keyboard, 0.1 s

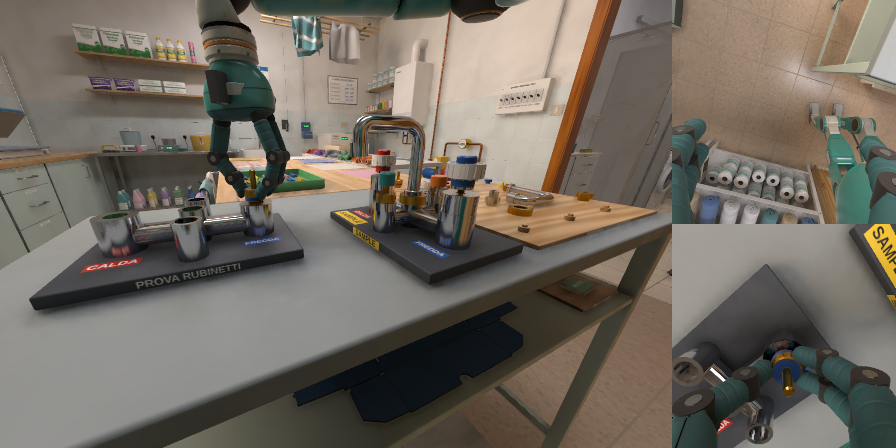R -118 65 333, 4 100 -1, 98 -4 -21, 17, tips 0 -17 145, 12 16 146, -12 18 146. L -421 -106 -172, 0 100 0, 79 0 62, 126, tips 0 75 145, 12 -74 147, -12 -74 147. Base. Head -38 20. Camera 1009, 0 34 94, 100 0 0

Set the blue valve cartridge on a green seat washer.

R> e12 x15
